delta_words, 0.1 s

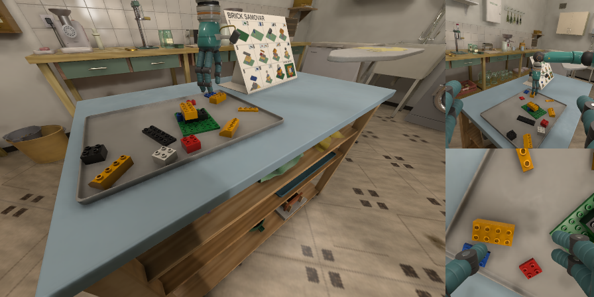R -33 125 497, 1 100 0, -33 1 -94, 73, tips 0 -46 145, 12 44 146, -12 44 146. L -319 -155 -21, 29 7 95, 96 -4 -29, 126, tips 0 75 145, 12 -74 147, -12 -74 147. Base. Head -46 38. Camera 981, 0 61 79, 100 0 0

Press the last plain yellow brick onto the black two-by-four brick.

R right 14 down 9 away 32 cw 11 open 1t500500500i500500500m500500500 L right 0
